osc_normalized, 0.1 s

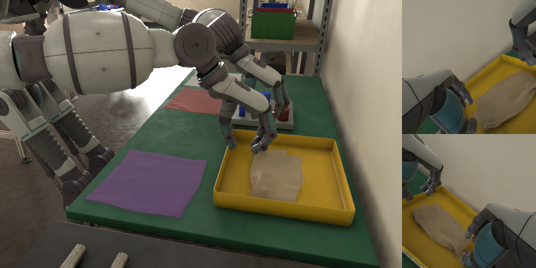R 792 -398 947, 1 0 -100, 99 14 1, 30, tips 21 32 153, 30 83 155, 6 83 154. L 827 -195 934, 10 0 -100, -99 14 -10, 31, tips 21 -32 153, 29 -84 154, 6 -83 154. Base. Camera 840 -1034 1303, -20 86 -47, 97 23 0

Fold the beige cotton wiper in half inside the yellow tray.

[0.000, 0.000, 0.000, 0.000, 0.000, 0.000, 0.49, 0.000, 0.000, 0.000, 0.000, 0.000, 0.000, 0.000, 0.000, 0.000, 0.076, 0.017, -0.034, 0.001, -0.056, -0.001, 0.48, 0.000, 0.000, 0.000, 0.000, 0.000, 0.000, 0.000, 0.000, 0.000, 0.000, 0.000, 0.000]
